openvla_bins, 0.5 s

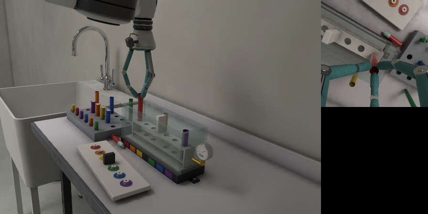R -66 -43 884, -6 95 31, -61 -28 74, 12, tips 0 -12 199, 11 6 199, -11 6 199. Base. Camera 411, 5 -95 -30

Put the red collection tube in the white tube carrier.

126 156 137 128 128 128 0 128 128 128 128 128 128 128 128 128 128 128 128
